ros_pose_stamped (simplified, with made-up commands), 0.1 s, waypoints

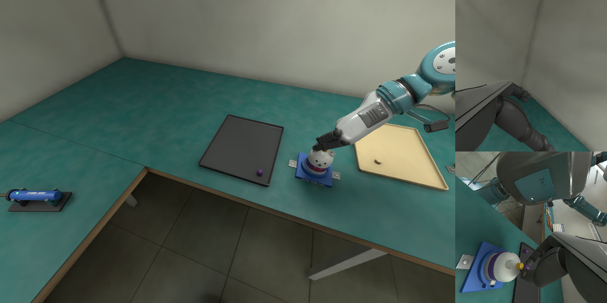R 534 -181 96, 34 33 -88, -66 75 2, 4, tips 15 33 124, 16 59 126, 7 45 63. L 530 153 432, 69 -45 -56, -57 -82 -4, 96, tips 15 12 123, 21 -106 124, 4 -106 125. Base. Camera 215 8 407, 66 7 -75, 10 -99 0
right_pose: {position: {x: 0.5335, y: -0.1805, z: 0.0961}, orientation: {x: -0.342, y: 0.907, z: 0.098, w: 0.225}}
right_gripper: {position: 0.0036}
right_thumb: {thumb_x: 0.0149, thumb_y: 0.0334, thumb_z: 0.1239}
right_index: {index_x: 0.0157, index_y: 0.0587, index_z: 0.1256}
right_middle: {middle_x: 0.0065, middle_y: 0.0453, middle_z: 0.0626}
left_pose: {position: {x: 0.5304, y: 0.1526, z: 0.4317}, orientation: {x: 0.842, y: -0.271, z: 0.450, w: 0.124}}
left_gripper: {position: 0.0960}
left_thumb: {thumb_x: 0.0151, thumb_y: 0.0119, thumb_z: 0.1231}
left_index: {index_x: 0.0212, index_y: -0.1057, index_z: 0.1242}
left_middle: {middle_x: 0.0041, middle_y: -0.1062, middle_z: 0.1253}
base: {forward: 0.0000, left: 0.0000, turn_left: 0.000}

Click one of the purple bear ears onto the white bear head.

right_pose: {position: {x: 0.5336, y: -0.1807, z: 0.0952}, orientation: {x: -0.340, y: 0.909, z: 0.097, w: 0.222}}
right_gripper: {position: 0.0000}
right_thumb: {thumb_x: 0.0179, thumb_y: 0.0494, thumb_z: 0.1190}
right_index: {index_x: 0.0187, index_y: 0.0427, index_z: 0.1196}
right_middle: {middle_x: 0.0065, middle_y: 0.0443, middle_z: 0.0646}
left_pose: {position: {x: 0.5305, y: 0.1526, z: 0.4317}, orientation: {x: 0.842, y: -0.271, z: 0.450, w: 0.124}}
base: {forward: 0.0003, left: -0.0001, turn_left: 0.000}
